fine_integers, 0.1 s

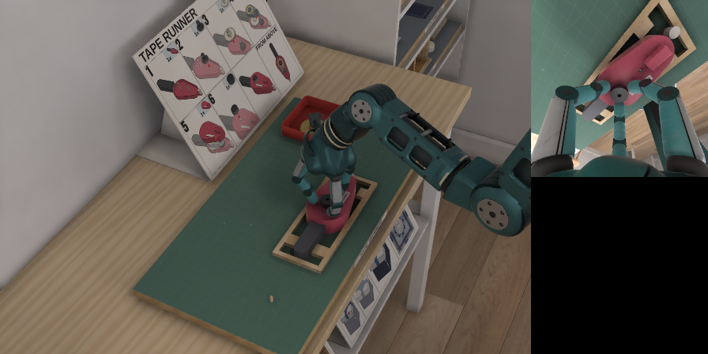R 497 32 74, 0 0 -100, -88 -47 0, 33, tips 0 -25 152, 21 12 152, -22 13 153. Camera -172 821 1098, 53 -50 -68, -71 -70 -3
49658,3156,7437,26903,-16196,11,3330,0,-2530,15182,2106,1216,15228,-2185,1262,15258

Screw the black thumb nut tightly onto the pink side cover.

49742,3073,7494,29991,-9341,25,3407,0,-2534,15197,2126,1254,15240,-2215,1263,15251
